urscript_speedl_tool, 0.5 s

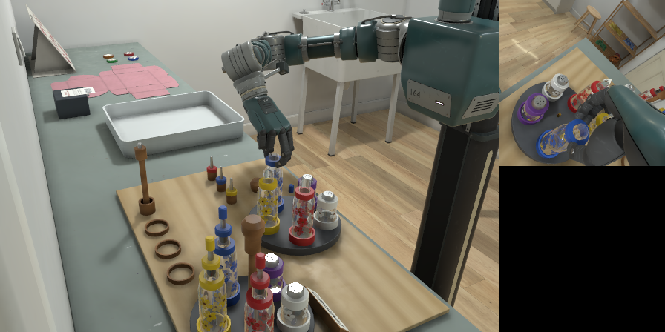R 58 455 906, 1 100 0, 58 0 -82, 32, tips 15 22 124, 24 68 126, 6 70 125, -10 43 56, -22 42 51. Base. Camera 621, 0 47 88, 100 0 0

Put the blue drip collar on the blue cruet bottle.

speedl(in_tool([0.000, 0.000, 0.026, 0.00, 0.00, 0.00]), a=5)
rq_move(209)
set_thumb([0.000, 0.000, 0.000])
set_index([0.000, 0.000, 0.000])
set_middle([0.000, 0.000, 0.000])
set_ring([0.000, 0.000, 0.000])
set_little([0.000, 0.000, 0.000])
set_base([0.000, 0.000, 0.000])
